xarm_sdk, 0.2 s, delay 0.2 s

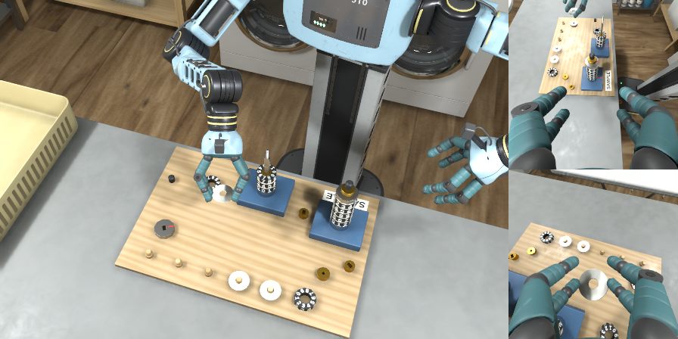R 589 -66 183, 60 28 -75, 44 -90 1, 38, tips 19 -27 131, 19 27 131, -19 28 131, -19 -28 131. L 425 319 280, 11 -64 -76, -99 -17 0, 72, tips 19 44 131, 19 -44 131, -19 -44 131, -19 44 131. Camera 1116 266 1111, -53 -26 -81, -44 90 0
right.set_servo_cartesian([588.6, -65.9, 183.0, 179.5, -41.3, 26.3])
right.set_gripper_position(287)
right.move_thumb(18.6, -27.0, 130.9)
right.move_index(18.6, 26.9, 131.3)
right.move_middle(-18.6, 28.0, 130.9)
right.move_ring(-18.6, -27.8, 130.9)
left.set_servo_cartesian([425.2, 318.8, 280.1, 179.9, -40.7, -80.0])
left.set_gripper_position(548)
left.move_thumb(18.6, 43.8, 131.1)
left.move_index(18.6, -44.4, 131.3)
left.move_middle(-18.6, -43.7, 130.8)
left.move_ring(-18.6, 43.9, 131.3)

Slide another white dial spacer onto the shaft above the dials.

right.set_servo_cartesian([495.5, -32.6, 226.3, 179.8, -40.9, 26.2])
right.set_gripper_position(289)
right.move_thumb(18.6, -27.2, 130.9)
right.move_index(18.6, 27.1, 131.5)
right.move_middle(-18.6, 24.0, 130.5)
right.move_ring(-18.6, -24.6, 130.3)
left.set_servo_cartesian([425.2, 318.7, 280.2, 180.0, -40.6, -80.0])
left.move_thumb(18.6, 43.6, 131.5)
left.move_index(18.6, -45.0, 131.2)
left.move_middle(-18.6, -44.1, 130.8)
left.move_ring(-18.6, 43.6, 130.8)
